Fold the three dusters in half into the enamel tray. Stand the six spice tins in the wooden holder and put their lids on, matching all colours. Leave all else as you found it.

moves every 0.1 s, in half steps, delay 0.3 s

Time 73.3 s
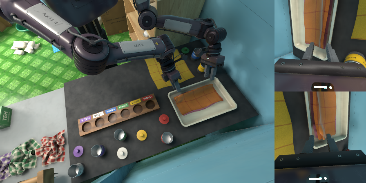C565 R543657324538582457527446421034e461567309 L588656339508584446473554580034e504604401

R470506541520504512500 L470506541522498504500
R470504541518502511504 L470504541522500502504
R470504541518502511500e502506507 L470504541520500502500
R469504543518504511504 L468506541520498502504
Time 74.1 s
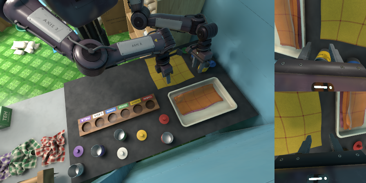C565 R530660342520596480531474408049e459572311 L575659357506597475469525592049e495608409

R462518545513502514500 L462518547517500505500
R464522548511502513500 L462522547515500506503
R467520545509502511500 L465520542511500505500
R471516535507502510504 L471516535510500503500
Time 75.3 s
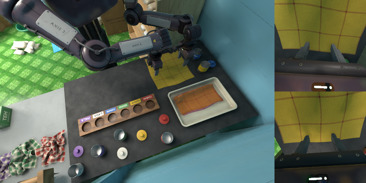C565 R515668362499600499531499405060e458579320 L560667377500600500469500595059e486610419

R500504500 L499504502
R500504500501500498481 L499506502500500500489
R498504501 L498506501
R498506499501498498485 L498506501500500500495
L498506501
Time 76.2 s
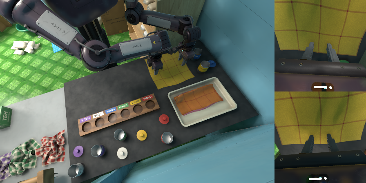C565 R516670362500600500532500405036e458580320 L561670377500600500468500595036e488610421

R498506499 L498506499
R498504501 L498504499
R498502501 L498502499
R498502501 L498502499
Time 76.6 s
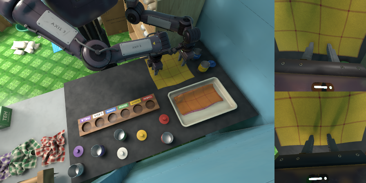C565 R516672362500600500532500405036e458580321 L561672378500600500468500595036e488610423

R498502499 L498502501
R498504499 L498502501
L498504501
R496504499500500500500
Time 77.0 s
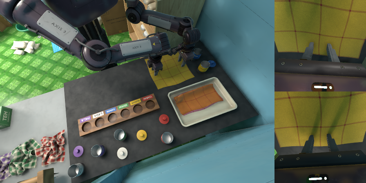C565 R516673362500600500532500405036e458580321 L561673377500600500468500595036e489610423

hold
hold
R498504499500500500495 L498504501500500500494
hold
hold
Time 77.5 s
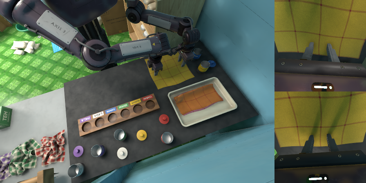C565 R516673362500600500532500405036e458580321 L561673377500600500468500595036e489610423

hold
hold
R496504499
R496504499500500500495 L498504499500500500496
hold
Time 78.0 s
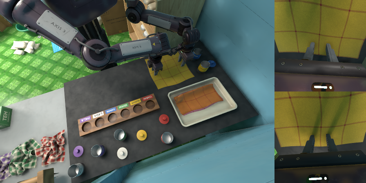C565 R516673362500600500532500405032e458580321 L561673378500600500468500595031e489610424

hold
hold
R498504499500500500495 L498504499500500500494
hold
hold
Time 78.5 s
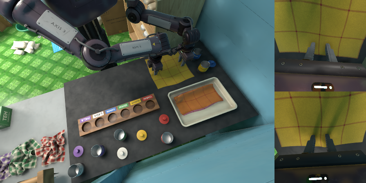C565 R516673362500600500532500405028e458580321 L561673378500600500468500595028e489610424

hold
R496504499500500500495 L498504501500500500496
hold
hold
hold
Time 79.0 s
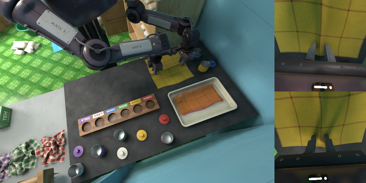C565 R516673362500600500532500405020e458580322 L561673377500600500468500595020e489610424

R496504499500500500495 L498504501500500500494
hold
hold
hold
R496504499500500500495 L498504501500498500496
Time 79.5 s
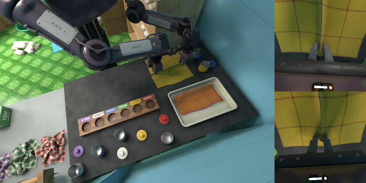C565 R516673362500600500532500405016e458581321 L561673378500600500468500595015e489610424

hold
L498504499500500500500
hold
R497504497500500500497 L498504499500500500496
R497504497500500500505
R497504497498500499490
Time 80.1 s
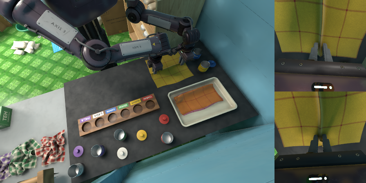C565 R516673363500600500532500405012e458581321 L561673378500600500468500595012e489610424

hold
R496504499500500500505 L498504501500500500497
hold
L496504501500500500505
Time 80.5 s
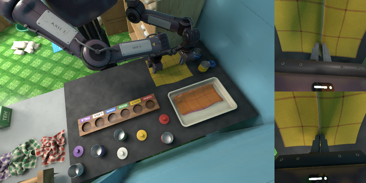C565 R516673362500600500532500405002e458581321 L561673377500600500468500595007e489610424

hold
R496504499500500500495 L498504501500500500495
hold
hold
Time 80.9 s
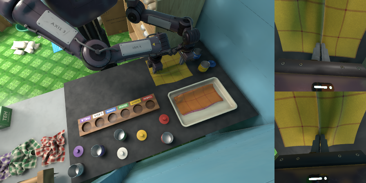C565 R516673362500600500532500405004e458581321 L561673377500600500468500595002e489610424

hold
hold
hold
hold
hold
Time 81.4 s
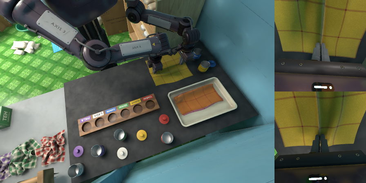C565 R516673362501600500532500405002e458581321 L561673377500600500468501595002e489610424

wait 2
R496500499 L496498501
R496494499 L496492501
R496484499 L498484501
R496478499 L498478501
R497474497e506486493 L496472499
R497470497498500499500e505484489 L499468498501500498500
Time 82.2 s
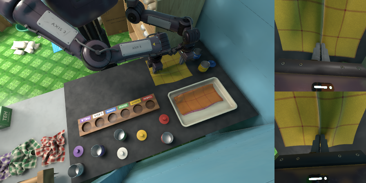C565 R516671362500600500532500405002e458580320 L561671378500600500468500595002e488610423

R497466495497500497500 L500466494499500496500
R496464493497500495500 L498462491497500495500
R497458489498500493500e501480473 L496458491498500493500
R498454485496500493500e505468468 L498456487496500491500
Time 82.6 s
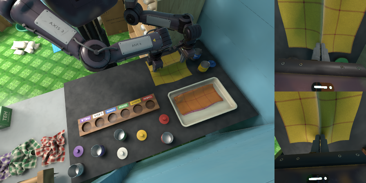C565 R516665362502600499532499405002e458578318 L561665377502600499468501595002e485610419

R496452484494498490500e507462467 L496452484494498490500
R497452482494498490500e504460464 L499450483494498490500
R498452479496500491500e504458466 L500452479496500491500
R499456473498500493500e500456463 L499456473498500493500
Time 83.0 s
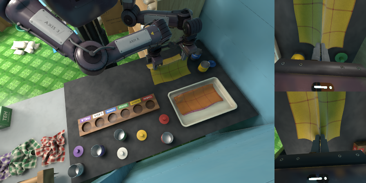C565 R516655359508600496532494406002e459572311 L560655374508600496467506594002e482609416

R501462467500500494500e496454462 L501460467499500496500e512500489
R500466463502500494500e493452460 L502464463501500496500e519500491
R503466461502498494500e489452459 L503466459501500496500e523498484
R503466461502498494500e486454463 L503466459
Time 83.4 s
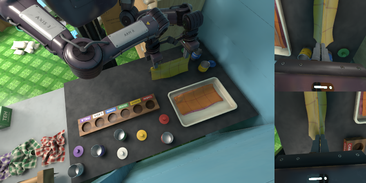C565 R516646353515599495532490406002e459563302 L561646368513599494468510594002e481609413

R501466459502500494500e479464463 L505466460501500498500
R503468459502500494500e474478466 L505468460499500496500
R508474459500500494500e477486473 L508474459497500497500
R512478458498500493500e481484478 L514478458496500499500
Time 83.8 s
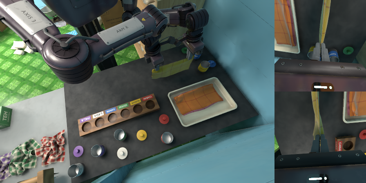C565 R517638344519598496532490406002e455553294 L562638359514599495468510594002e486608408

R518486457493498494500e491484487 L520484458492502500500
R525492457491500495500 L527492458489502501500
R527496456489500495500 L529496458487502502500
R529498456489500495500 L531496457487502502500
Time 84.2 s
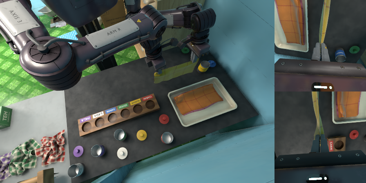C565 R521634334524597495532487406002e452549289 L565634349515598491468513594002e491607403

R529496456489500495500 L529496456487502502500
R529496456489500495500 L529496456485502502500
R529496456489500495500 L530496459485502502500
R529496456490500493500 L530496459487502502500
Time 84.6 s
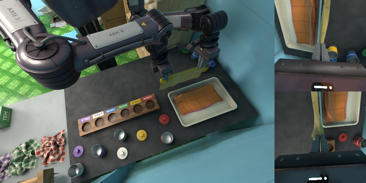C565 R528633324527595487532479408002e452548290 L572633339512598482470521593002e497604397

R529496456490500493500 L531494457487502502500
R529498456489500495500 L529494456487502501500
R529496456489498495500 L529496456485502500500
R529496456489498495500 L529496458485502502500
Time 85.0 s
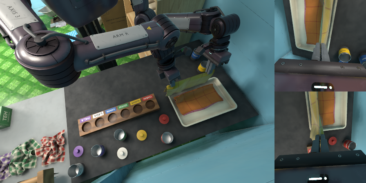C565 R535633315532593480531470410002e453546290 L580633330509595472470530591002e504601392

R527496456489500495500 L529494458487502502500
R527496456490500493500 L529494458487502502500
R529496458490500493500 L529496458487502502500
R529498458489500495500 L530496459487502501500
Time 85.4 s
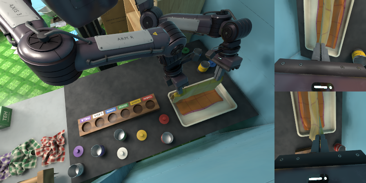C565 R542633305535590473530462413002e455546291 L587633320506592462471538588002e511596388

R528502460489500495500 L529500463487500501500
R526506466491500495500 L528504466490500499500
R523510471492500498500 L525508470492500498500
R520512473494500498500 L522510475492500498500
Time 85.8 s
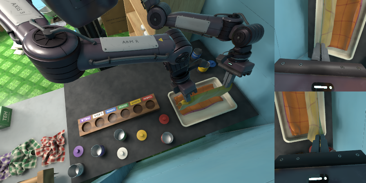C565 R549633295538586466529454416002e456546293 L594633310504588453471546584002e520591386

R519512478495500496500 L518512480
R516512482495500496500 L518510482497500497500
R513510485 L513506483495500496500
R508508488496500499500 L510506488
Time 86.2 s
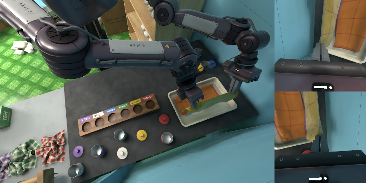C565 R555636289540584462528450418002e459548297 L600636304504586449472550582002e526586385

R505506491 L507504491
R504504493 L504502493499500498500
R499502496 L501500498
hold
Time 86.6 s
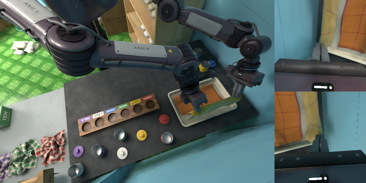C565 R558638286541582460528447420002e461550299 L603638301505585447473552581002e530582385

R496498501
hold
hold
hold
hold
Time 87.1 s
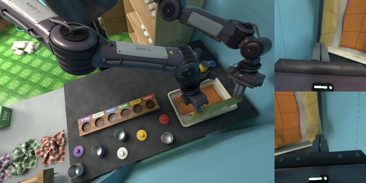C565 R559638285541582460528447420002e462550300 L604638301506584447473553581002e531582385

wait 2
R496500499 L496498499
R494504498 L496502499498500499500
R495508496498500499500 L496506499
R497512495 L497510497
R497514495498502499500 L497512495
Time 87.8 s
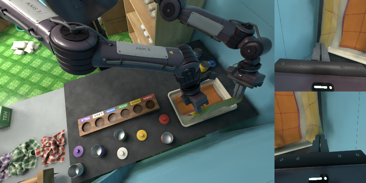C565 R559639285541582460528447420002e462551300 L603639300505584446473553581002e531581385

R495516496 L496514499498498499500
R493516502499500498500e504508509 L495516505
R491516508 L490516512498500499500
R489512516496500499500 L489510518496500499500
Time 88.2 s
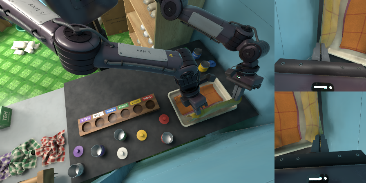C565 R559642284540582459527446420002e462553302 L604642299506584446473554580002e532580384

R488512521 L488510521496500499500
R489510524498500499500 L489510524
R489512524496500499500 L488510526498500499500
R487514523 L489510524496500499500
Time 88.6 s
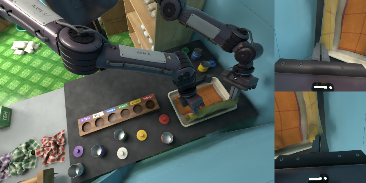C565 R558646287541580457526445421002e462554303 L603646302506583444473555579002e530584387

R487512523 L488512521
R490512522498500499500 L490512522499500498500e488512507
R490514520 L490514522499500498500
R488514521498500499500 L488514521498500499500
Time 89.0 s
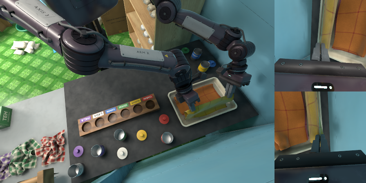C565 R556649292542580456526443422002e462556304 L601649307506582442473557578002e527589390

R488514521 L488512521498500499500
R490514522498500499500 L490512522498500499500
R490514522497500497500 L490514522498500499500
R490514522 L490514522498500499500
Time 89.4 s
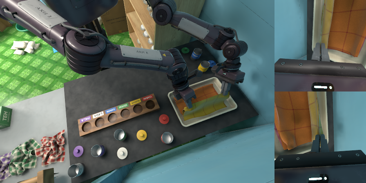C565 R554653297542579455526442423002e462559305 L599652312507581442474558577002e523593393

R490514520498500499500 L490514522496500499500
R490516520 L490514520
R490516520498500499500 L490516520498500499500
R490514520496500499500 L490514522
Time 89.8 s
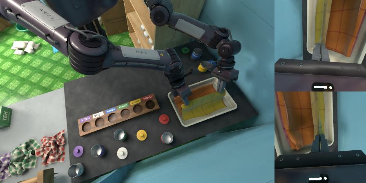C565 R553656301543578454525441424002e463561307 L598656316507580440474559576002e520596396

R490514520 L490514520499500498500
R490514520499500498500 L491512518497500497500
R491512516 L491512518
R492510514 L494508515
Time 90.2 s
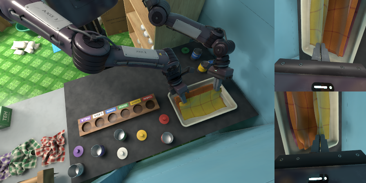C565 R551660306543577452526439425002e463564310 L596660321508579439474560575002e518598399

R493506510 L495506511
R493504509 L493504509
R494502507 L494502507
Re497510503 L495500505
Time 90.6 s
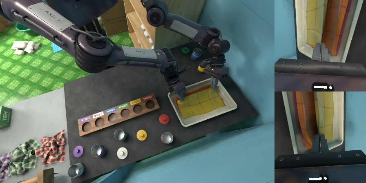C565 R550663309544576452525439425002e463566311 L595663324508578438475562575002e517599401

hold
L498498501
hold
hold
